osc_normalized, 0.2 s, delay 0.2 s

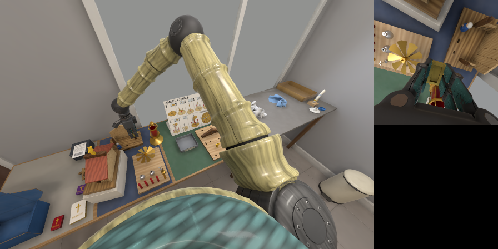R 767 -4 182, -1 0 -100, 100 -10 -1, 27. Base. Camera 120 -41 826, 60 -35 -72, -50 -86 0

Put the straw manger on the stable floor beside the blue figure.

[0.170, 0.184, -0.211, 0.000, 0.000, 0.000, 0.69, 0.000, 0.000, 0.000]
